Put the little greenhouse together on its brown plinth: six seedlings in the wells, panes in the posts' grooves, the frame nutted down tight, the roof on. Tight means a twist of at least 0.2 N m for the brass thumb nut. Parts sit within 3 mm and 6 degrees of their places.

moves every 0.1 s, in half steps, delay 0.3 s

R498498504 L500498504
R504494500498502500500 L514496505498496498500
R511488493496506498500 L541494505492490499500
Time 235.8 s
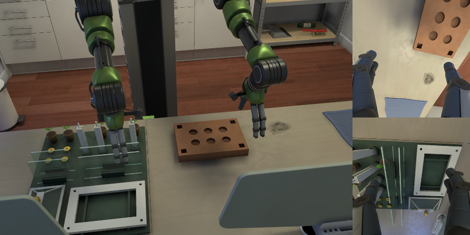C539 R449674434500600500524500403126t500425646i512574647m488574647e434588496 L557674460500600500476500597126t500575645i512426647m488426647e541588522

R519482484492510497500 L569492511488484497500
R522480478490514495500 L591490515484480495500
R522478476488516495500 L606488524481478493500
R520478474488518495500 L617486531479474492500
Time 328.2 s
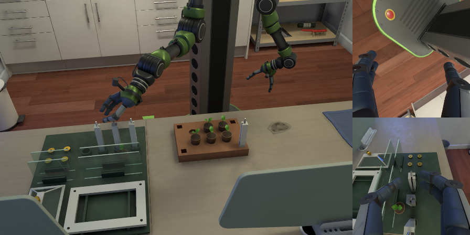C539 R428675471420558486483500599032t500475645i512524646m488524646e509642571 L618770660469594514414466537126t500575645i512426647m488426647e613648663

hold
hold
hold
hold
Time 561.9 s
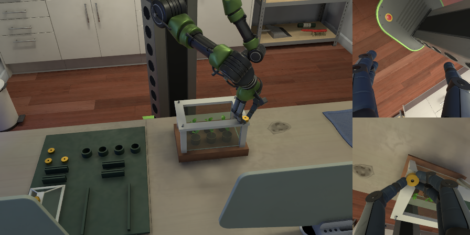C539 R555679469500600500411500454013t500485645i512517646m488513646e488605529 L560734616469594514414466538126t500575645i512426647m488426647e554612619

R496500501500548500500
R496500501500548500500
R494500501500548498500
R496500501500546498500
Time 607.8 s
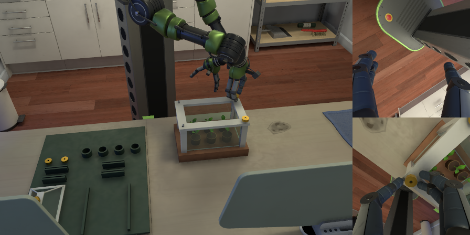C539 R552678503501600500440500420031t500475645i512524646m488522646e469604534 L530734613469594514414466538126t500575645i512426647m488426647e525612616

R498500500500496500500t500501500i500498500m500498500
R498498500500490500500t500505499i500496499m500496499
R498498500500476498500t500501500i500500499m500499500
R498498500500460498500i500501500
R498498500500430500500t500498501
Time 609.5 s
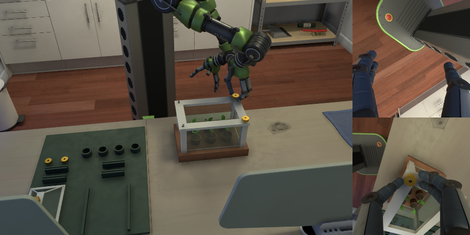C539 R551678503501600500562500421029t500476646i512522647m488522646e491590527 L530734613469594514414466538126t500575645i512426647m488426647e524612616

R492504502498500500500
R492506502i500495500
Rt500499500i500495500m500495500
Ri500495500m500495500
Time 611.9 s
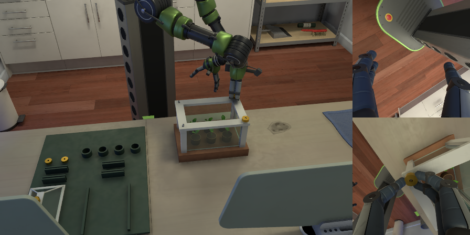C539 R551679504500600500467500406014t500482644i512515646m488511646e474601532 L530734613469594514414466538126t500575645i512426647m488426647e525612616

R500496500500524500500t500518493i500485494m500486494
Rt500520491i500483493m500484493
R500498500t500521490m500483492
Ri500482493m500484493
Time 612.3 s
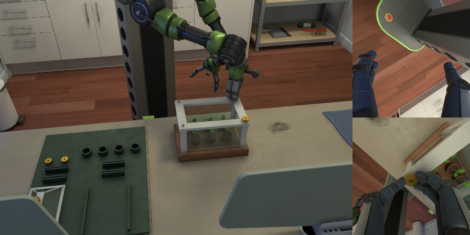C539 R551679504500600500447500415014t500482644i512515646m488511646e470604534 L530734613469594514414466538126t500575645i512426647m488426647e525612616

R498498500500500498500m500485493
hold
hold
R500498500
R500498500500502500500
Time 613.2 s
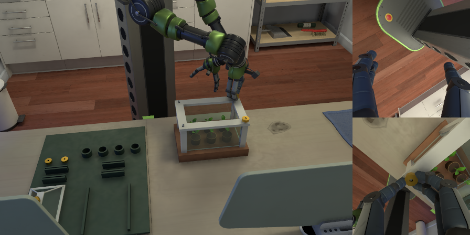C539 R551679504500600500444500417013t500483644i512515646m488509645e470604534 L530734613469594514414466538126t500575645i512426647m488426647e525612616

R500498500500546500500
R500498500500546498500
R500498500500548498500
R500498500500548498500
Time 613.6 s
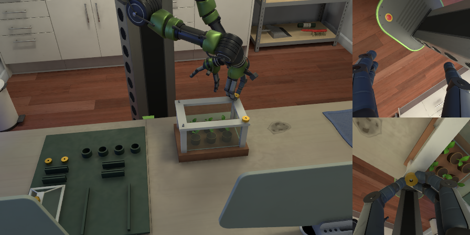C539 R551679504500600500425500433013t500483644i512515646m488509646e466606537 L530734613469594514414466538126t500575645i512426647m488426647e525612616

R500498500500546498500
R500498500500546498500
R500498500500546498500
R500498500500544500500
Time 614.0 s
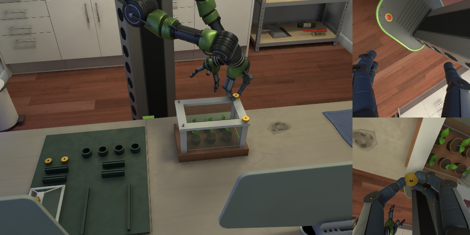C539 R551679504500600500410500456013t500483644i512515646m488509646e462607540 L530734613469594514414466538126t500575645i512426647m488426647e525612616

R500498500500532500500t500520491i500481492
hold
hold
hold
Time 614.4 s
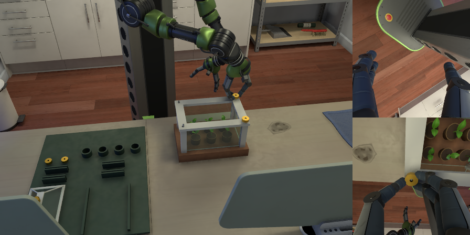C539 R551679504500600500402500479013t500483644i512515646m488509645e460608542 L530734613469594514414466538126t500575645i512426647m488426647e525612616

hold
R500498498500514498500
R500498498500528498500
R500500498500536498500
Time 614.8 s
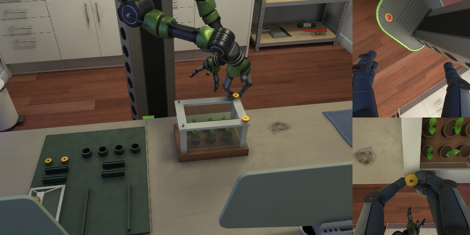C539 R551679504500600500402500482012t500483644i512515646m488509645e460608542 L530734613469594514414466538126t500575645i512426647m488426647e525612616

R500500498500540498500
R500498498500540500500
R500498498500540500500
R500500498500540500500
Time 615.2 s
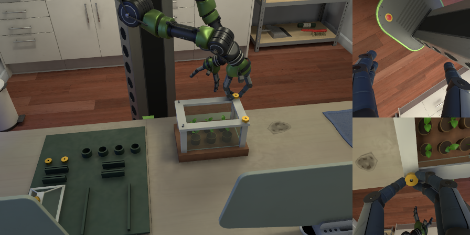C539 R552679504500600500400500499012t500483644i512515646m488509645e458609544 L530734613469594514414466538126t500575645i512426647m488426647e525612616

R500500498500540498500
R500500498500530498500
hold
hold
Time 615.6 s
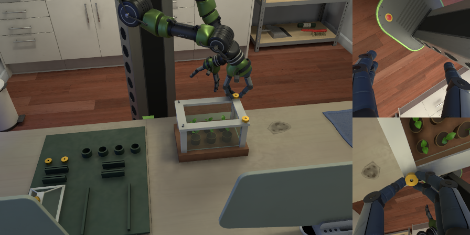C539 R552679504500600500402500521013t500483644i512515646m488510646e458609545 L530734613469594514414466538126t500575645i512426647m488426647e525612616

hold
hold
R498500500500496500500t500515494i500486494m500487494
R496500501500490500500t500505498i500495498m500495498
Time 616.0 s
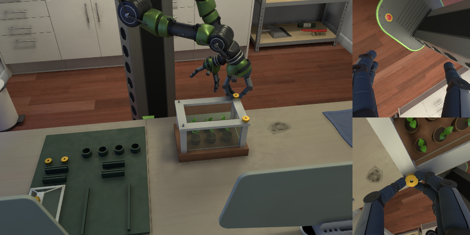C539 R552679504501600500404501528013t500483644i512514646m488511646e458609545 L530734613469594514414466538126t500575645i512426647m488426647e525612616

R496498501500478500500t500499500i500501500m500501500
R496496501500462500500t500498500i500502500m500502500
R498496500500434500500t500497500i500503500m500503500
R498496500498406500500t500497500i500503500m500504500
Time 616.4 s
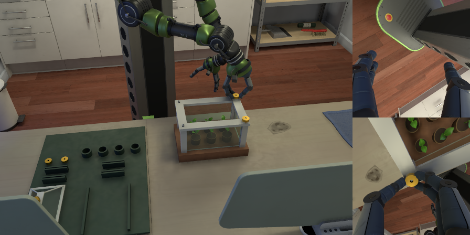C539 R552679504501600500403501523015t500482644i512516646m488512646e457609545 L530734613469594514414466538126t500575645i512426647m488426647e525612616

R498498500498388500500t500497500
R500498500500380500500t500499500m500503500
R500498500502376500500t500502500
R500496502502376500500m500500499
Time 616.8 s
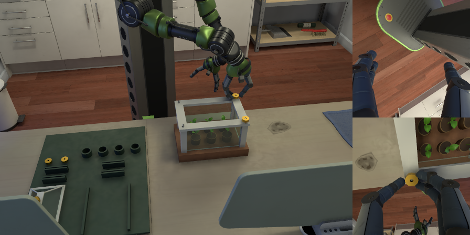C539 R552678504500600499403499476022t500478644i512519646m488516646e460608542 L530734613469594514414466538126t500575645i512426647m488426647e525612616

R500496502502376500500m500499500
R499498502502384500500
R499498502502416500500
hold
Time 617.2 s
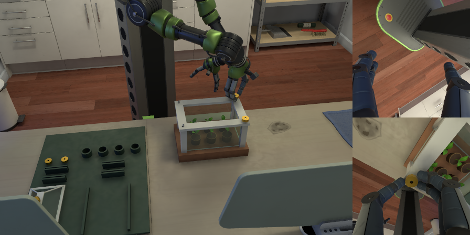C539 R552678503500600499442499418022t500480644i512520646m488517646e470604534 L530734613469594514414466538126t500575645i512426647m488426647e525612616

R497496503502484501500
R497498503m500498499
hold
Rm500497499
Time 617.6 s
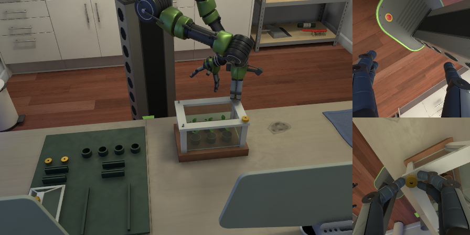C539 R552678503501600500475500403022t500480644i512520646m488518646e476600531 L530734613469594514414466538126t500575645i512426647m488426647e525612616

R497500503500498500500t500502501i500496500m500500501
R493502504
R491502504500496500500t500503501
Rt500498500i500496500
Rt500501500i500501500m500498499
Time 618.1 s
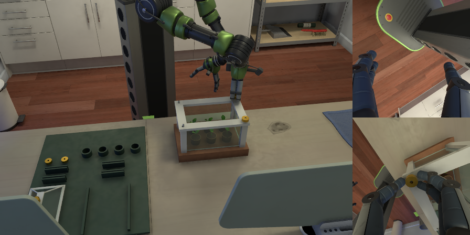C539 R552678504500600500476500403021t500480645i512518646m488518647e476600531 L530734613469594514414466538126t500575645i512426647m488426647e524612616

Rt500509497i500494498m500492497
R497500503500508502500t500518493i500488495m500485494
R497500503500520502500i500487495
R497498503500532500500t500516493i500487495
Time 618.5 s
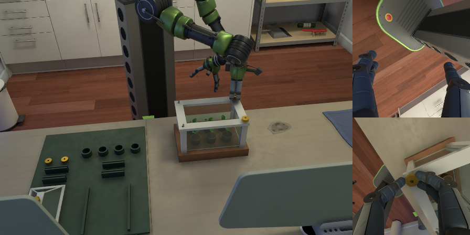C539 R551679504500600500477500403019t500481645i512517646m488517647e476600531 L530734613469594514414466538126t500575645i512426647m488426647e525612616

R496498501500540500500t500518492i500485494m500486495
R496498501500534500500t500520491i500483494m500484494
R496498501500522500500t500521490i500483493m500483493
Rm500484493
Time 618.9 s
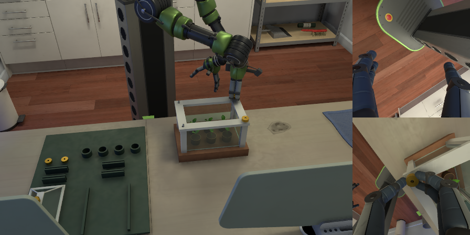C539 R551679504500600500466500406014t500484644i512515646m488515646e473602532 L530734613469594514414466538126t500575645i512426647m488426647e525612616

hold
hold
R496498501500514498500
R494498501500526498500
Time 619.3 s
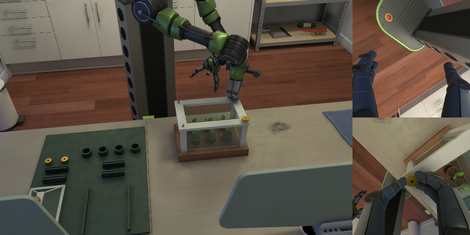C539 R551679504500600500455500411013t500484644i512515646m488514646e472602533 L530734613469594514414466538126t500575645i512426647m488426647e524612616

R494498501500536500500
R496498501500540500500
R496498501500540500500
R496498501500540500500
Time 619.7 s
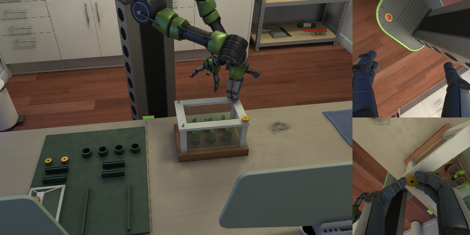C539 R551679504500600500448500415013t500484644i512515646m488514646e470604534 L530734613469594514414466538126t500575645i512426647m488426647e524612616

R495498503500540500500
R497498503500540500500
R495498503500530498500
hold
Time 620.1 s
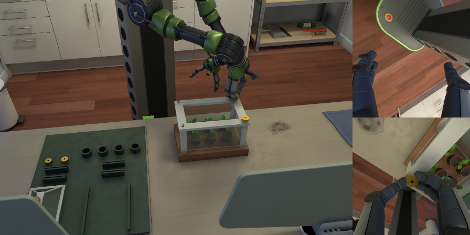C539 R551679504500600500430500428013t500484644i512514646m488514646e467605537 L530734613469594514414466538126t500575645i512426647m488426647e524612616

hold
hold
hold
R496498501500500500500
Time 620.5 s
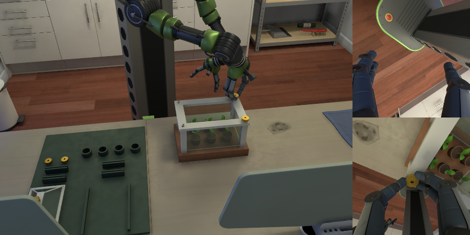C539 R551679504500600500421500439013t500484644i512514646m488515646e465606538 L530734613469594514414466538126t500575645i512426647m488426647e524612616

hold
hold
hold
R498498500500500500500
hold
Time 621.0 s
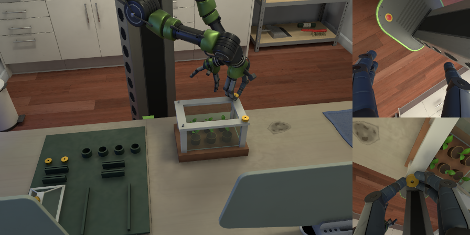C539 R552679504501600499421500439013t500484644i512514646m488515646e465606538 L530734613469594514414466538126t500575645i512426647m488426647e524612616

hold
hold
R498498500500500500500
hold
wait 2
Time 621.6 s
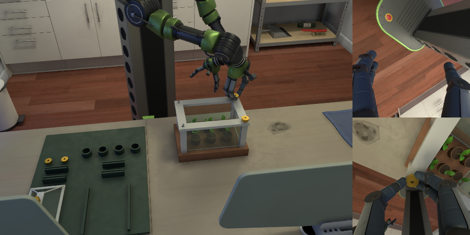C539 R552679504500600499422500438013t500484644i512514646m488515646e465606538 L530734613469594514414466538126t500575645i512426647m488426647e525612616

Rt500517493i500487495m500486495
Rt500507497i500495498m500494498
Rt500499500i500501500m500501500
Rt500498500i500502500m500502500
Rt500497500i500503500m500503500
Rt500497500i500504500m500504500
Rt500492500i500510500m500509500
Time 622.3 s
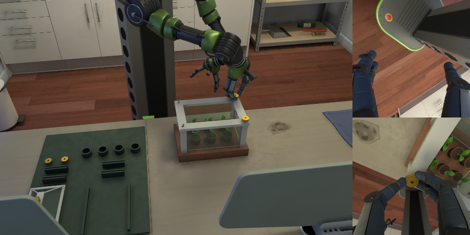C539 R552679504500600499422500437017t500482645i512515646m488517646e465606537 L530734613469594514414466538126t500575645i512426647m488426647e525612616

Ri500511500
Rt500495501i500508501
Rt500498501i500503501m500502500
hold
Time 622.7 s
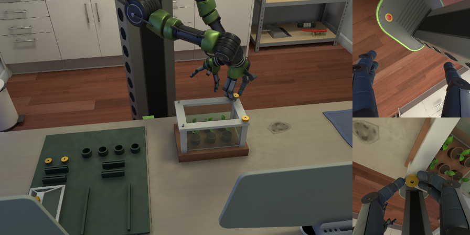C539 R552679504500600500422500438031t500475645i512523646m488524646e465606538 L530734613469594514414466538126t500575645i512426647m488426647e525612616

R497486503500504500500i500499500
R495472503500506500500
R495458503
R495452503
R497462503
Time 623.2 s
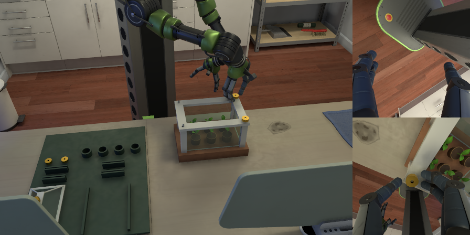C539 R551678504500600500421500439036t500473646i512527647m488526646e465606538 L530734613469594514414466538126t500575645i512426647m488426647e525612616

hold
hold
hold
hold
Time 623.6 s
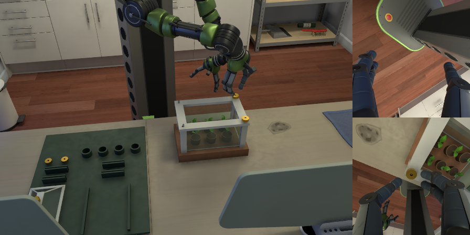C539 R551671504500600499420500440036t500473646i512526647m488526646e463607539 L530734613469594514414466538126t500575645i512426647m488426647e525612616

R498498500
hold
R500498500
hold
R500498500
R498498500
hold
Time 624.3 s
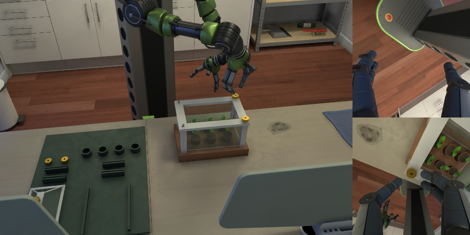C539 R551670504500600500420500440036t500473646i512526647m488526646e464607539 L530734613469594514414466538126t500575645i512426647m488426647e525612616

hold
B499497500
B494486500
B487472500
B482461501
B481457501
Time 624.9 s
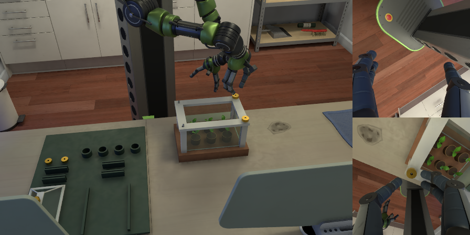C539 R551670504500600500420500440036t500473646i512526647m488526646e461607538 L529734613468594514414466538126t500575645i512426647m488426647e522612615

B482460500
B487470500
B494485500
R517502504500500502500
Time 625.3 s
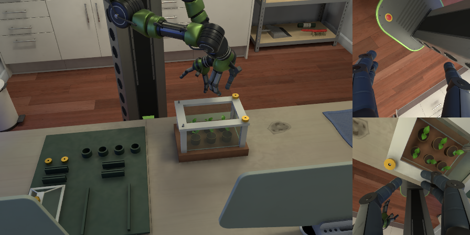C539 R531670502500600500420500440036t500473646i512526647m488526646e442607536 L510734611469594514414466538126t500575645i512426647m488426647e503612613

R517504504
hold
hold
hold
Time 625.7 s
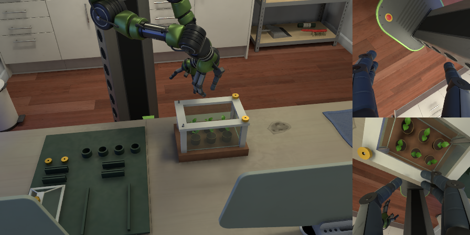C539 R526670501501600500420500440036t500473646i512526647m488526646e439607535 L504734609469594514414466538126t500575645i512426647m488426647e500612612

hold
hold
hold
hold
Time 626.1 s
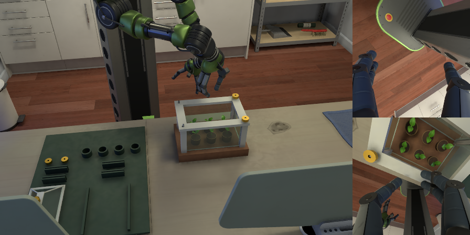C539 R526670501500600500420500440036t500473646i512526647m488526646e438607535 L505734610469594514414466538126t500575645i512426647m488426647e499612613

hold
hold
hold
R485482498
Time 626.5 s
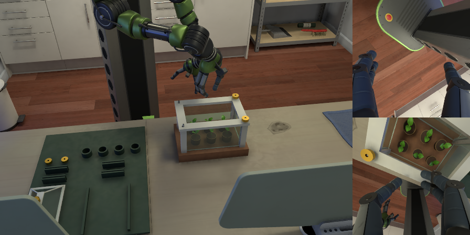C539 R526670501500600500420500440036t500473646i512526647m488526646e439607535 L505734609469594514414466538126t500575645i512426647m488426647e499612612

R473470492500504500500
R447470484500510500500
R421484478500516500500
R396502472500522500500
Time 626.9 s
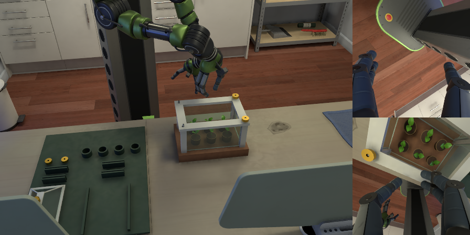C539 R525669500500600500420500440036t500473646i512526647m488526646e437607536 L505734610469594514414466538126t500575645i512426647m488426647e499612612

R383514467500526500500
R376520465500530500500
R374524465500532500500
R374526465500534502500
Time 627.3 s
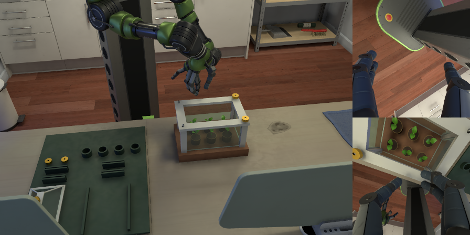C539 R512667496501600500415501448036t500473646i512526647m488526646e426610540 L505734610469594514414466538126t500575645i512426647m488426647e499612612

R376526465499534502500
R378528464499534502500
R376528467498536500500
R376530467500536500500
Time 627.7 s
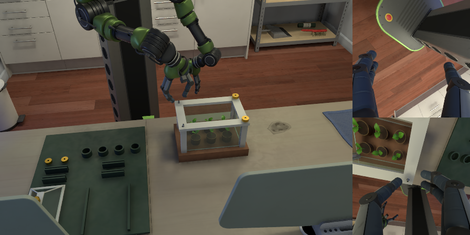C539 R491671490501600501406501465036t500473646i512526647m488526646e414612548 L505734609469594514414466538126t500575645i512426647m488426647e499612612

R376532467498536500500
R378532464499536502500
R378534466499538502500
R378536464499538502500
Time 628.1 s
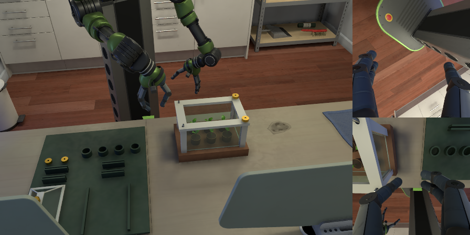C539 R470676484501600501401501486036t500473646i512526647m488526646e409612557 L505734609469594514414466538126t500575645i512426647m488426647e499612612

R378538466499538502500
R378540466500536502500
R380542466500536502500
R380542464499536502500
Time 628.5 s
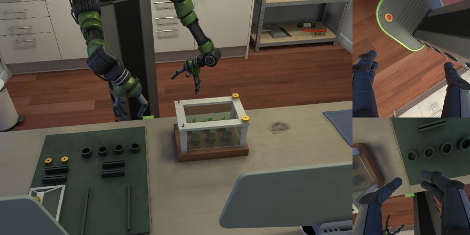C539 R449682477501600500400501508036t500473646i512526647m488526646e409612561 L505734610469594514414466538126t500575645i512426647m488426647e499612612

R382544463499536502500
R382546465499534502500
R382548465500534502500
R382548465500532502500
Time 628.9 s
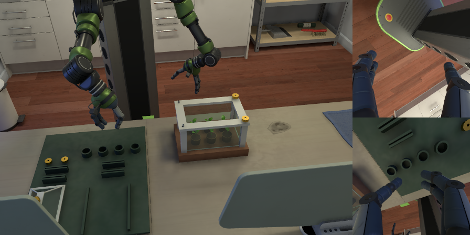C539 R428689471501600500404501529036t500473646i512526647m488526646e412612559 L505734610469594514414466538126t500575645i512426647m488426647e499612612

R382548465500532502500
R389546468499528502500
R398542470499526502500
R414534476499520502500
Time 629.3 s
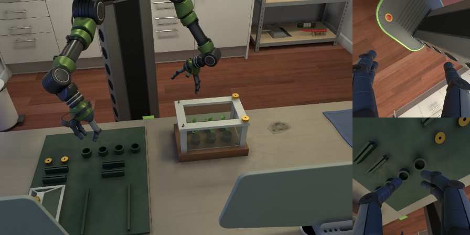C539 R408697466502600501412501548036t500473646i512526647m488526646e411612551 L505734610469594514414466538126t500575645i512426647m488426647e499612612

R431526480500516502500
R458514490
R480506495
hold
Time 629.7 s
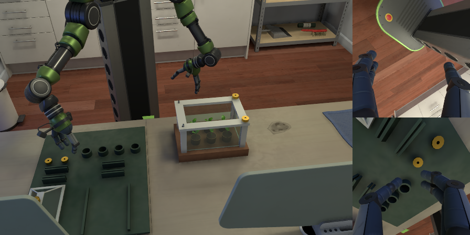C539 R392705460501600500420501560036t500473646i512526647m488526646e407612542 L504734609469594514414466538126t500575645i512426647m488426647e499612612

hold
hold
hold
hold
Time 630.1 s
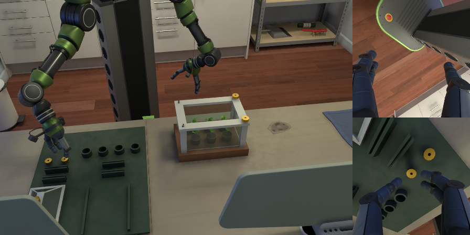C539 R388706459501600500422500562036t500473646i512526647m488526646e406611540 L504734609469594514414466538126t500575645i512426647m488426647e499612612

R500500502
R502500501
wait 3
R501512504
R501528504498500500500
R500540502
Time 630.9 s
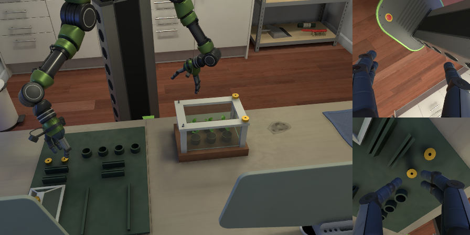C539 R388706459501600500422500562036t500473646i512526647m488526646e406611540 L504734609469594514414466538126t500575645i512426647m488426647e499612612

R499544502
R499540502
R500532502
R500518500
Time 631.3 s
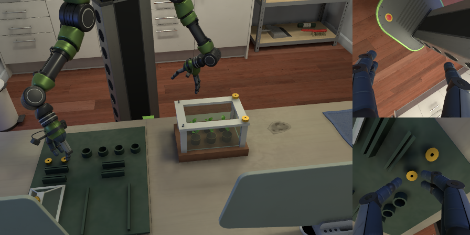C539 R388712459500600500422500562036t500473646i512526647m488526646e405611537 L504734609469594514414466538126t500575645i512426647m488426647e499612612

hold
hold
Rt500499500
hold
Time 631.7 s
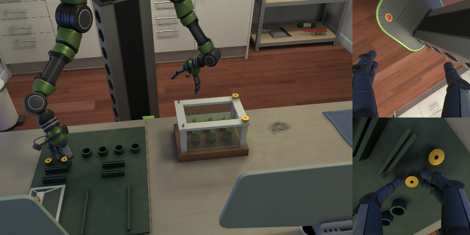C539 R388716459500600500422500562036t500473646i512526646m488526646e403610534 L504734609469594514414466538126t500575645i512426647m488426647e499612612

hold
Rt500509500i500492500m500492500
Rt500512500i500488500m500489500
Rt500512500i500488500m500489500
Rt500503499i500498499m500498499
Rt500505498i500497499m500497499
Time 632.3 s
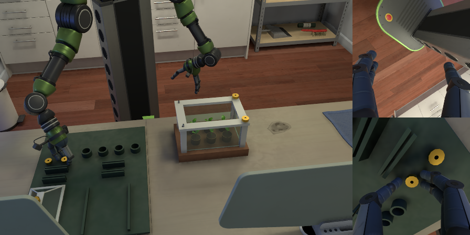C539 R388716459500600500422501562025t500479646i512521647m488521646e403610534 L504734609469594514414466538126t500575645i512426647m488426647e499612612

Rt500508497i500495498m500494498
R499500502t500508497
Ri500494498m500493498
Rt500507497i500494498
